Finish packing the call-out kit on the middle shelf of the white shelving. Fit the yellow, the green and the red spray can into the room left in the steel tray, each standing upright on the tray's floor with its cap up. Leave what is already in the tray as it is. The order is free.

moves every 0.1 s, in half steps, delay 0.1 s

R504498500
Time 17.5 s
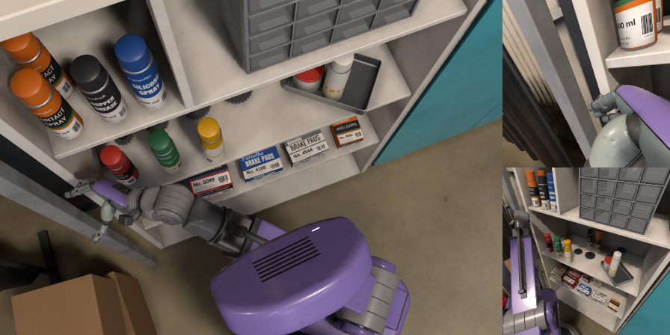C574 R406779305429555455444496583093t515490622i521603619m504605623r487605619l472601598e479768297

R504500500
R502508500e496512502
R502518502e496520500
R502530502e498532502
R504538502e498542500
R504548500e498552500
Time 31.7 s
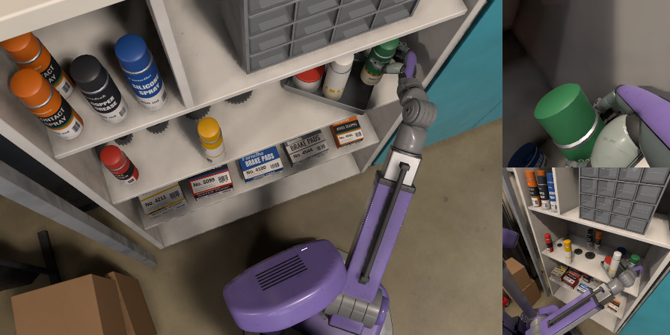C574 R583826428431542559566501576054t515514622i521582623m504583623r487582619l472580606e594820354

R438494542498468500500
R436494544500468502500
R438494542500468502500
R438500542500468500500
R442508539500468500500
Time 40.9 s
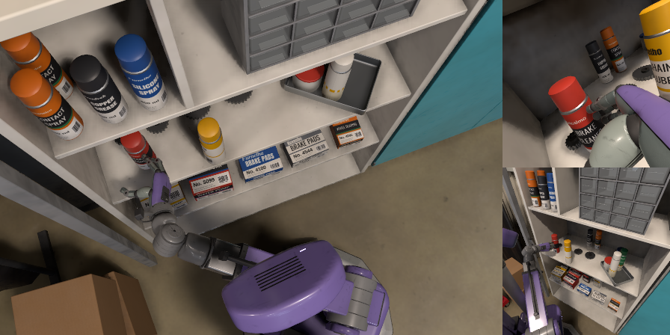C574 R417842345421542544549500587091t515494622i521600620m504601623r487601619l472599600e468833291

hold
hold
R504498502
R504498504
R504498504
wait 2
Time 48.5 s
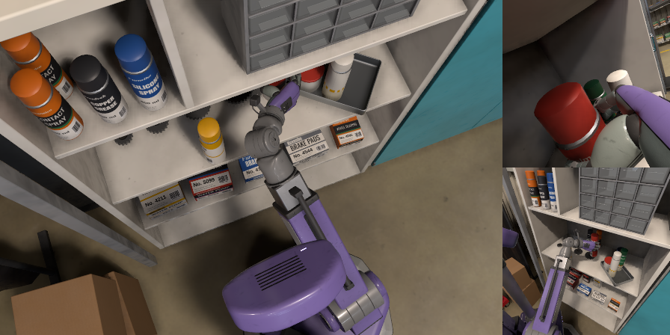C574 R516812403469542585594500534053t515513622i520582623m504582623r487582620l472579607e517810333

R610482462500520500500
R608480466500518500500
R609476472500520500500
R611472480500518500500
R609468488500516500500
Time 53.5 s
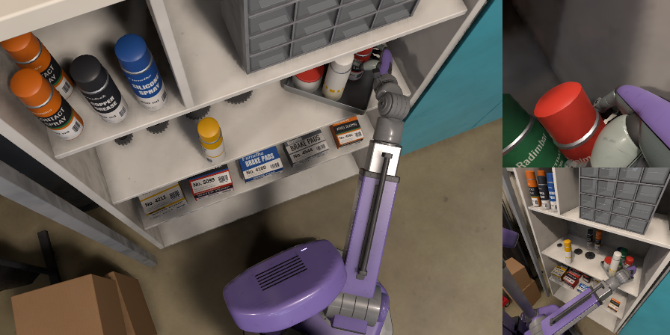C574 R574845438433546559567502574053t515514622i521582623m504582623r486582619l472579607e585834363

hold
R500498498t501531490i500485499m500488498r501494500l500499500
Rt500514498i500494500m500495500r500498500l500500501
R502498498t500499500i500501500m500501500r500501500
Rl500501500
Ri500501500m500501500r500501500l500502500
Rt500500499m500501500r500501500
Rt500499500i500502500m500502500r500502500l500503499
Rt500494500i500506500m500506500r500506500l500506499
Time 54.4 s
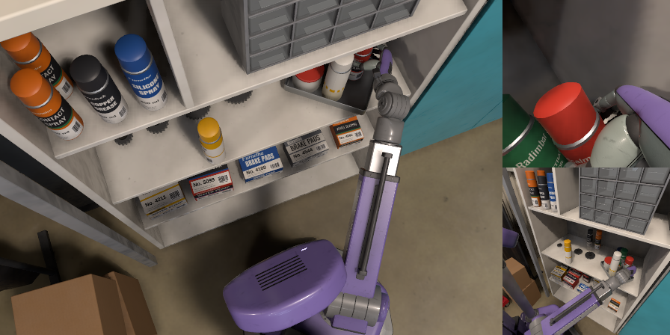C574 R574845438433546559567503574059t515510622i521585623m504584623r486584619l472581607e585834364

Rt500490500i500510499m500508500r501508500l500508498
Rt500493499i500506499m500506500r501506500l500508497
Rt500498500i500502500m500502500l500507497
Rt500501500i500498501
Rl500502499
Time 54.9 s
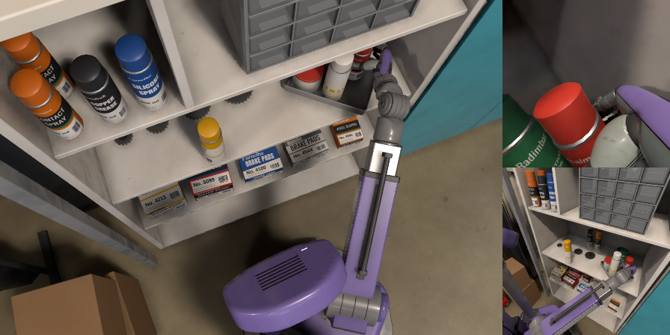C574 R574845438433546559567503574074t515503622i521592622m504591623r487591619l472591603e585834364

Rt500501500
hold
hold
R515496485t500497500i500503500m500503500r500503500l500502500
R530492470t500494500i500506499m500507500r500507500l500504498
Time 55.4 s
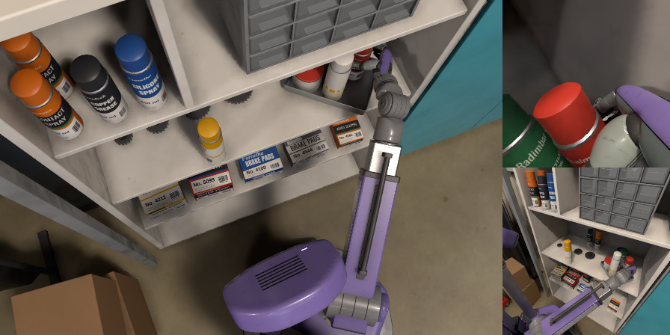C574 R574845438433546559567503574072t515504622i521591622m504591623r487591619l472592603e585834364

R546486457t500491500i500509498m500510500r500510500l500507497
R549480451
R543462447502506500500
R531442444502512500500
R514422439502520500500
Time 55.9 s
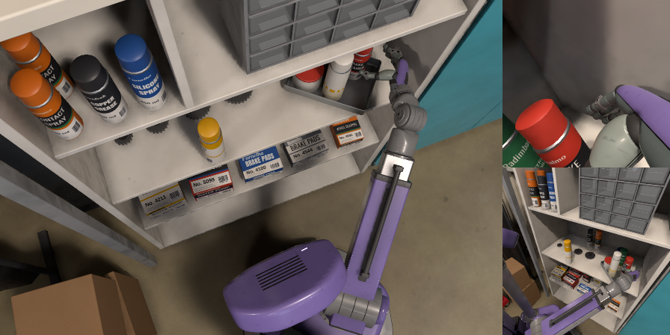C574 R585837425436545562570502571091t515495622i521600620m504601623r487602619l472599600e592828352

R500408438500528500500
R482402439500532500500
R467404444502536500500
R451414447502538500500
R437424448502538500500
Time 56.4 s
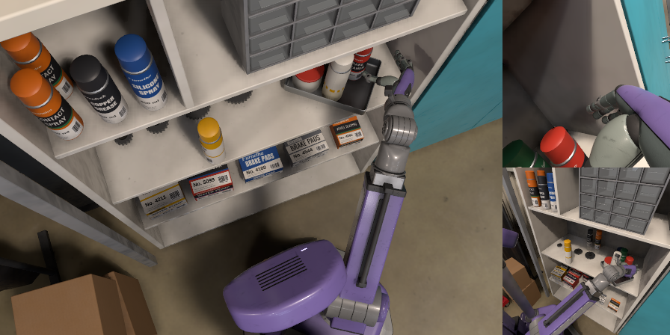C574 R580815411456545578587501549091t515494622i521600620m504601623r487602619l472599600e576811338

R421438447502538500500
R409452443504538500500
R402468442504534500500
R400478440502530502500
R398490438502524502500
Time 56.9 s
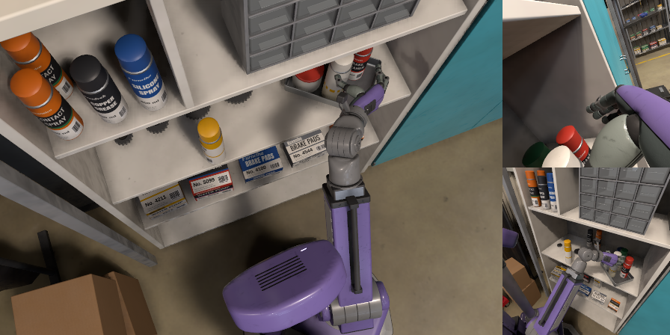C574 R561805399480544588598500522091t515494622i521600620m504601623r487602619l472599600e552804331

R400498436502520500500
R402506434500516500500
R402510434500512500500
R404514435500508500500
R404516433500506500500
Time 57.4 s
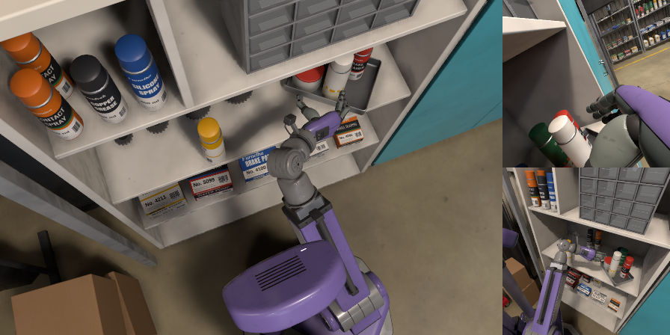C574 R535806381495543590600500505091t515494622i521600620m504601623r487602619l472599600e521805318

R406520435
R406524437500498500500
R404530441500494500500
R405534445500492502500
R403538450500488502500
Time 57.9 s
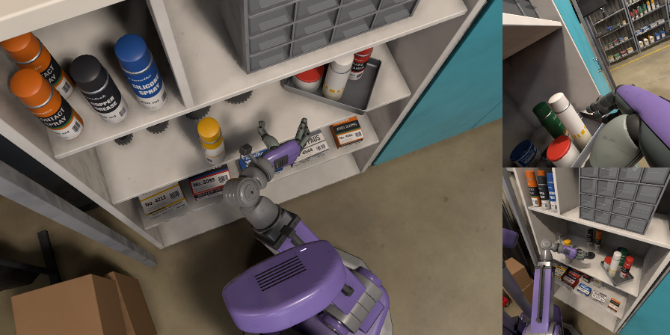C574 R511813366495542590600500506091t515494622i521600620m504601623r487602619l472599600e502811306

R403542456500484500500
R406546461500480500500
R404548468500478500500
R404550472498478500500
R406552475498476500500
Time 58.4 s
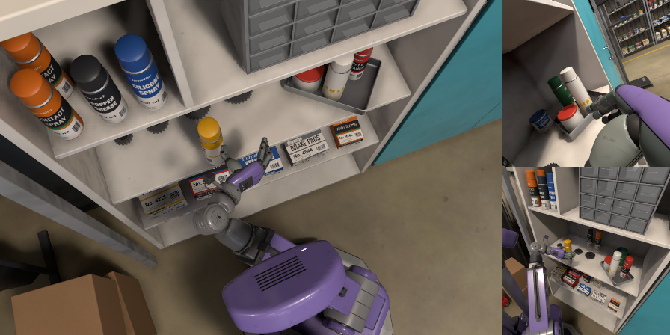C574 R486824357481542589598499521091t515494622i521600620m504601623r487602619l472599600e488820296

R421546483498478502500
R439538488500480502500
R465522492
R488508497
R498500500498498500500
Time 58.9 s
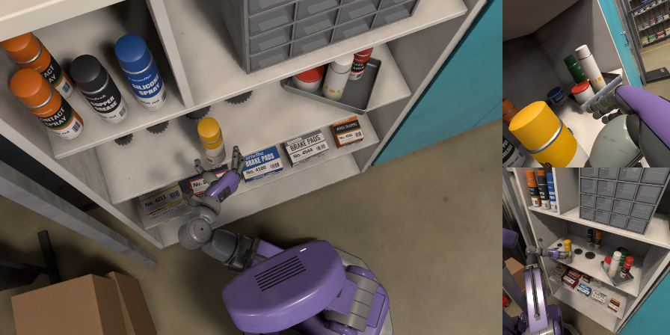C574 R473832354471542586595500532091t515494622i521600620m504601623r487602619l472599600e483826293

hold
R502498500
R500500508t500502500i500497501m500497500r500496500l500498501
R495506522t500504500i500496502m500496500r500495500l500497502
R492510537i500496501r500495500
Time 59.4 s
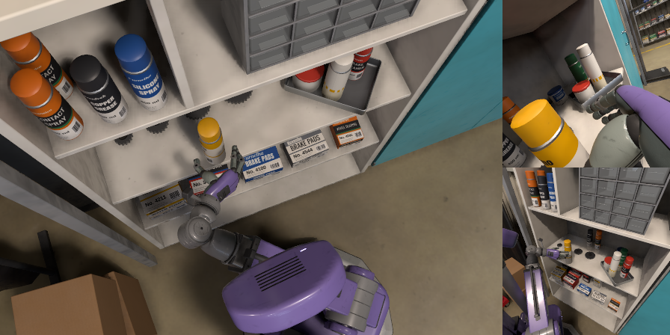C574 R472833356470542586594500533087t515496622i521598621m504599623r487599619l472597601e482827294

R488510543t500504500i500495501m500496500r500495500l500498501
R489508545t500504500i500495501m500496500r500495500l500497502
R487508547t500504500m500496500r500495500l500496502
R488506543t500504500i500497501m500496500r500495500
R490504535t500504500i500495501m500496500r500495500l500496502
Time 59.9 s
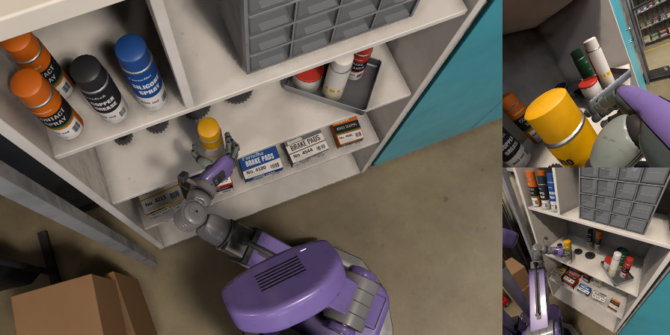C574 R469835366470542586594500533077t515501622i521592622m504594623r487592619l472593603e479828302

R493502522i500492501m500496500r500495500l500496502
Rt500503500m500496500r500495500l500496501
R502500502t500503500i500501500m500496500r500495500l500496501
Rt500503500m500495500r500495500l500497501
Rt500504500m500495500r500495500l500501500
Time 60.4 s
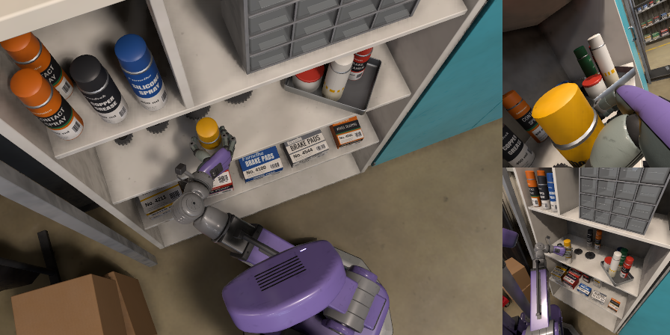C574 R468836370470542586594500533066t515506622i521587623m504588623r487585619l472587605e477828306

Rt500504500m500495500r500495500l500501500
Rt500504500m500495500r501500500l500498501
Rt500504500m500495500r500501500l500496501
Rt500500499m500499500r500499500l500496501
Rt501513498i500493501m500496499l500497501
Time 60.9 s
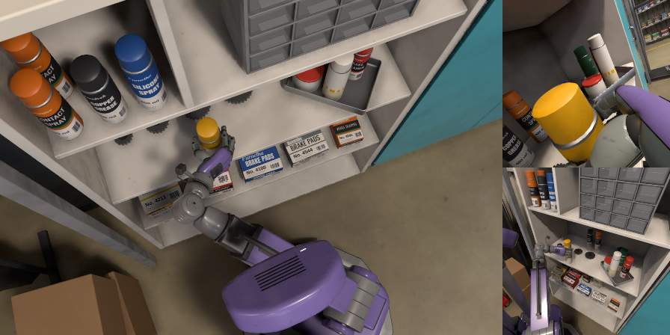C574 R468836370470542586594500533060t515510622i521589623m504583623r488583619l472585606e478828306

Rt502527495i500485501m500491498r500496500
Rt503537490i500479500m500487497r500495500
Ri500482500r500494500
Rt503536489i500482499m500486497r500494499l500498500
Rr501494499
hold
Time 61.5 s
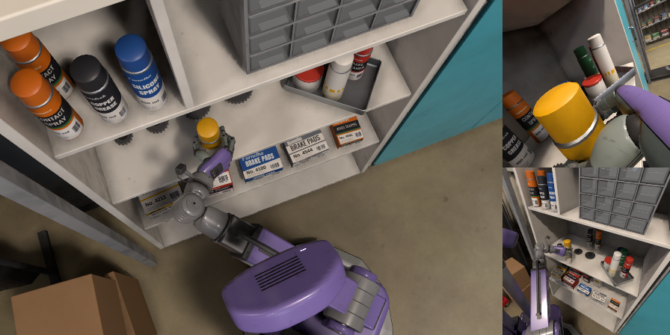C574 R468836370470542586594500533054t516514622i521584623m504582623r487582619l472581606e478828306

Rt502536489r501493500
hold
R504498502
hold
hold
hold
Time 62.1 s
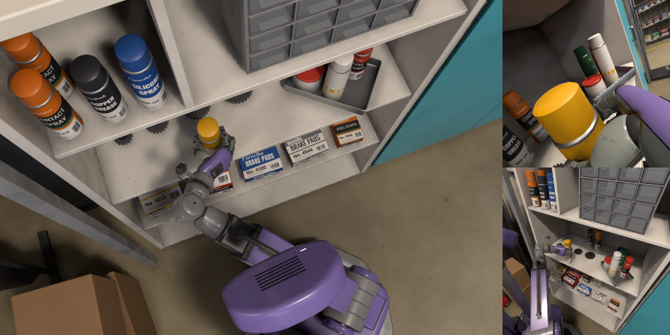C574 R468836370470542585594500533054t516513622i521583623m504582623r488581620l472580606e478828306

R508478502
R518460503500502500500
R543444508500506500500
R565436512500510500500
R585440517502512500500
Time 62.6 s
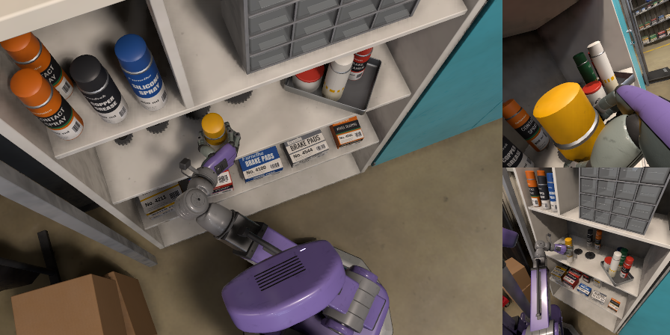C574 R475827372473543586595500530054t515513622i521582623m504582623r488582620l472580606e482820308

R597448520502514500500
R603456522500516500500
R605460522500516500500
R607462522502516500500
R606466524502514500500
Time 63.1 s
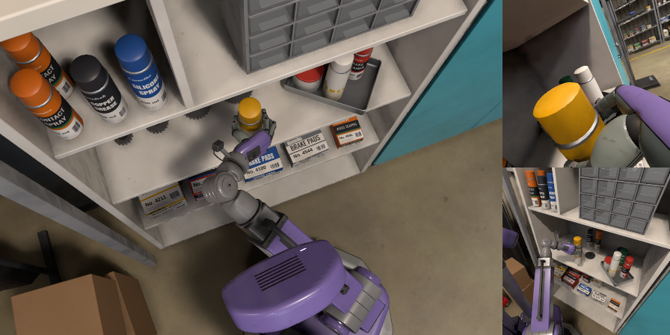C574 R501816377484543589598500518054t515513622i521582623m504582623r488582620l472580606e498812314

R608468526502514500500
R608470526500512500500
R608472526500512500500
R608472526500510500500t501536489i500485500
R610474528502508500500
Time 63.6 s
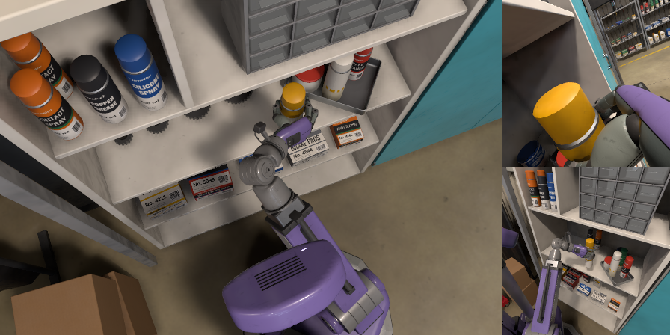C574 R525810383491543590600500509054t515513622i521582623m504582623r488582620l472580606e512808319

R610476530502506500500
R608478532
R608480536
R608482538500498498500
R609486542500492498500
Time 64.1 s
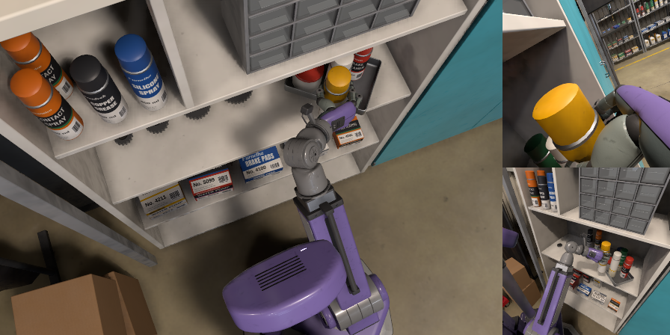C574 R554804393493543590600500507054t514513622i521583623m504582623r488582620l472580606e537804327

R609494546500486500500
R607500548502478500500
R597510548502472500500
R589518547500466500500
R575526542500462500500
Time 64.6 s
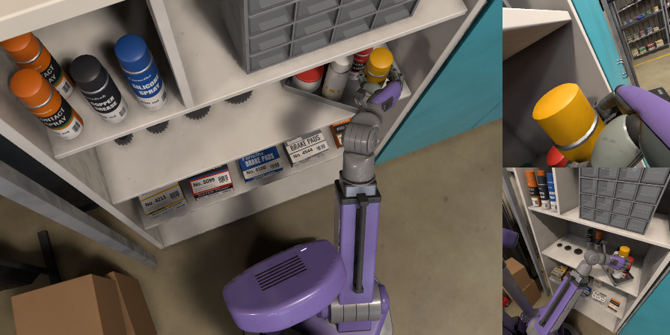C574 R577805404477543588597500525054t514513622i521583623m504582623r488582620l472580606e559804333

R566530536502462500500t503536488r500494499
R556536531502462500500
R550538529500462500500
R544538528500462500500
R540536526500464502500
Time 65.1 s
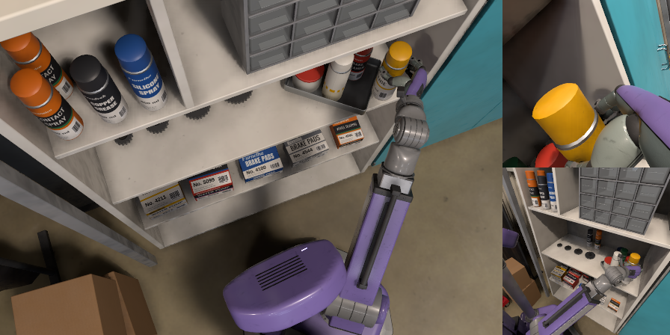C574 R591815413447543573581500559054t514513622i521584623m504582623r487582619l472580606e590812340

R533532518502468502500
R525524513502476500500
R512512505500486500500
R504502502
hold
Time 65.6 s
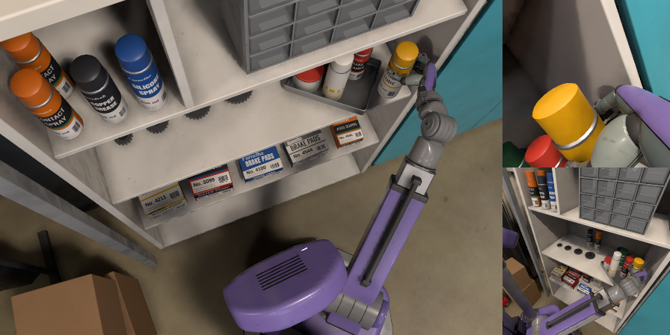C574 R595821416435542563569500572054t514513622i521584623m504582623r487582619l472580606e601816344

hold
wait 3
R500498496
Rt504536489m501487498r501493500
hold
hold
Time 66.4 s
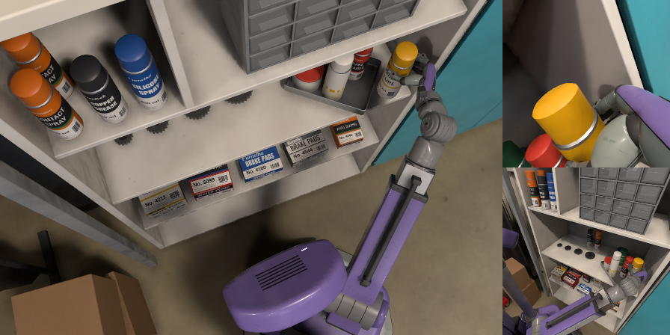C574 R595821416435542563569500572054t515513622i521584623m504582623r487582619l472580606e601816344

R484498499500496500500
R462498502500490502500
R440498503500484502500
R432498504500482502500
R434502502500482502500
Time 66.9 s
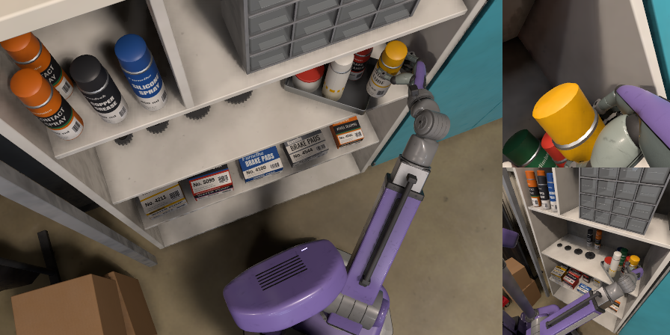C574 R584821417429542557563501578054t515513622i521584623m505582623r487582620l472580606e596817346

R446510501500484502500
R464524500500488502500
R478538499500492502500
R490542499
R496538498
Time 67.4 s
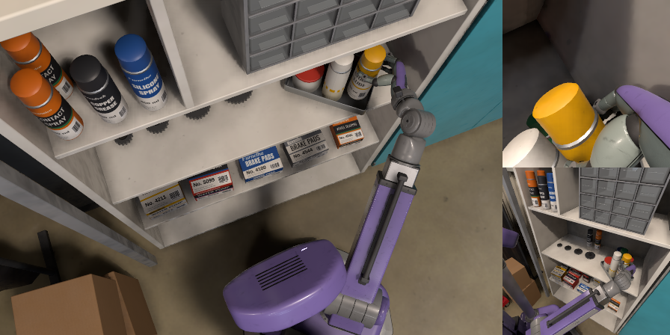C574 R575829417423541550555502583054t515513622i521584623m505582623r488582620l472580606e592823347

R500528498
R502524498
R504518496
R504512496
R502504498
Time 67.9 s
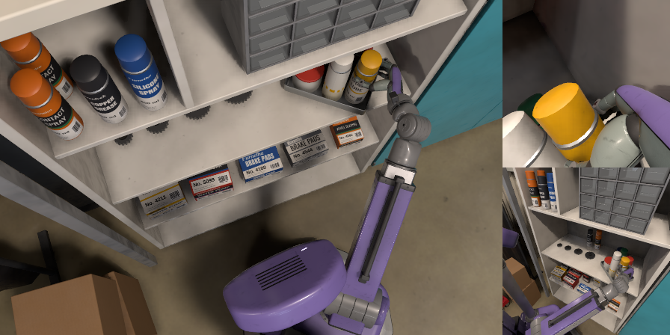C574 R575835417423540550555502583054t515513622i521584623m505582623r488582620l472580606e592829347

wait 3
R502500498t501519496i499492500m500493499r500497500
Rt499500500i499500500m499500500r499500500
Rt500499500i500501500m500501500r500501500l500501500
Rr500501500
Rt500500499i501500500m500501500r500501500l500502500
Ri500501500m500501500r500502500l500502500
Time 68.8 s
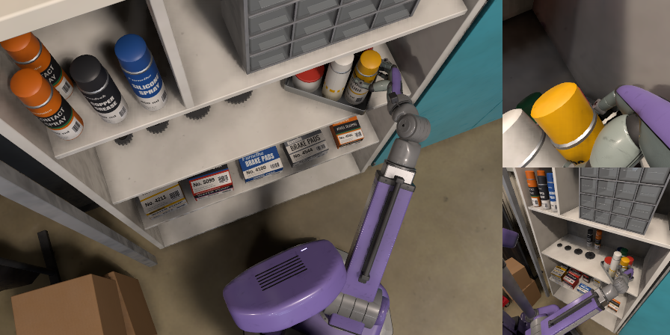C574 R575835417423541550555502583059t516510623i521586623m505584623r487583620l472582606e592829347

Rt499496500i500505500m500506500r500505500l501505499
Rt499491500i500510498m500507500r500508500l500506498
Rt499490499l500506498
Rt499495500i500505499l500505498
Rt500501500i500501500m499501500l500504498
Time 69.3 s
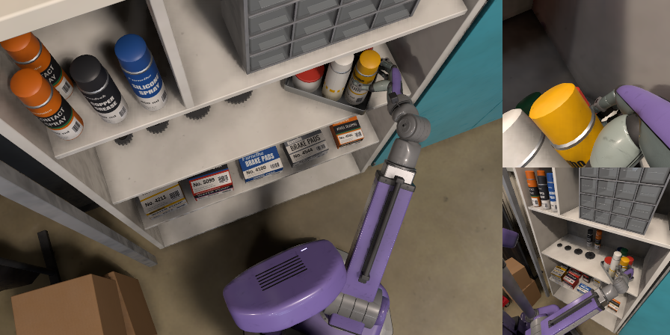C574 R575835417423541550555502583076t515502622i521595622m505591623r487591620l472589604e592829347

Ri500498500
hold
Rt500501500i500497501
hold
Ri500498501
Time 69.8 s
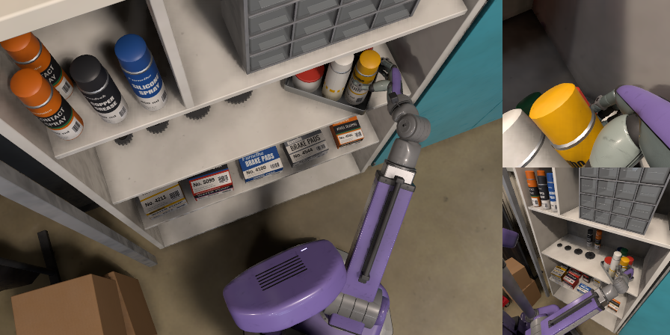C574 R575835417423541550555502583073t515504622i521593622m504591623r487591620l472592603e592829347

hold
hold
R513496489t500498500i500502500m500503500r500503500l500502499
R531492478t500494500i500505499m500506500r500506500l500504498
R550486465t500492500i500507499m500508500r500507500l499505498
R560482458t500494500r500506500
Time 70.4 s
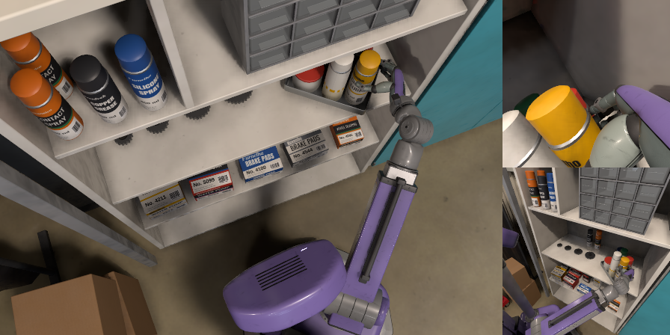C574 R577835415423541550555502583076t515502622i521593622m504593623r487594620l472594602e594828345

R558472461
R548460463500502498500
R536444462500506498500
R526430456500510498500
R519426453502514498500
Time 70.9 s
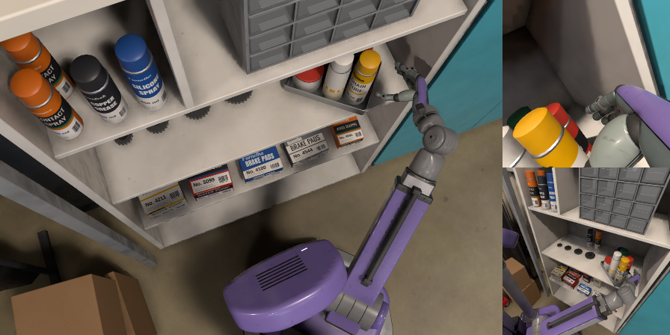C574 R591825405425542552558501582087t515496622i521598621m504599623r487600620l472597601e603819335

R519430451502514498500
R516444457502512498500
R510458469500510500500
R505476484
hold
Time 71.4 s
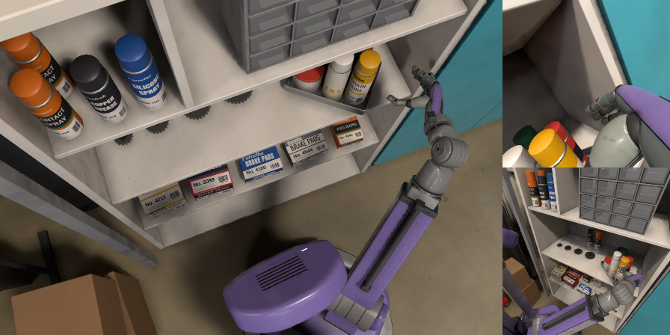C574 R594811396432543559566500575088t515496622i521598621m504599623r487600620l472597601e602810327

R502498498
hold
hold
hold
hold
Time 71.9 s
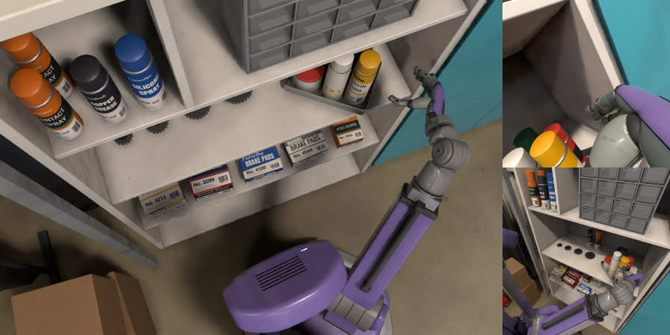C574 R595810395432542560566500575088t515496622i521598621m504599623r487600620l472597601e602809327

hold
hold
hold
hold
hold
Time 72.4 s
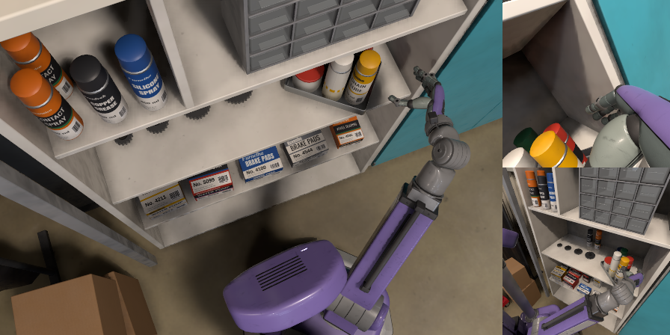C574 R595810395432542560566500575088t515496622i521598621m504599623r487600620l472597601e602809327

done
